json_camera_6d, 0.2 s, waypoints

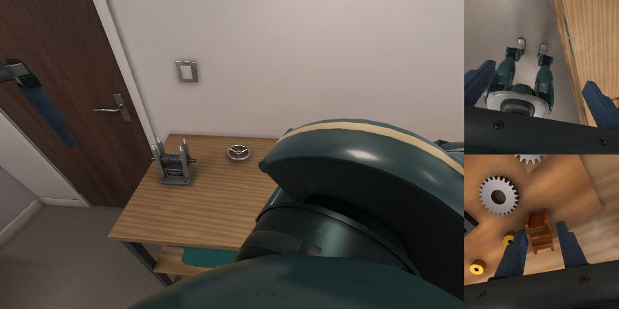R 588 152 628, 1 75 66, 96 19 -22, 37. L -242 10 181, 0 75 66, 58 -54 61, 110. Base. Head -54 41. Camera 572, 0 -75 -66
{"right": {"position": [0.588, 0.152, 0.628], "rotation": [0.294, -0.636, 0.714, 0.956, 0.190, -0.224], "gripper": 0.037}, "left": {"position": [-0.242, 0.010, 0.181], "rotation": [-0.812, -0.386, 0.438, 0.584, -0.537, 0.609], "gripper": 0.110}, "base": [0.000, 0.000, 0.000], "head": [-0.947, 0.722]}

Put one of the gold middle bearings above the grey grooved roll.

{"right": {"position": [0.588, 0.152, 0.628], "rotation": [0.293, -0.636, 0.714, 0.956, 0.190, -0.224], "gripper": 0.009}, "left": {"position": [-0.242, 0.010, 0.182], "rotation": [-0.812, -0.386, 0.438, 0.584, -0.537, 0.609], "gripper": 0.110}, "base": [0.000, 0.000, 0.000], "head": [-0.946, 0.721]}
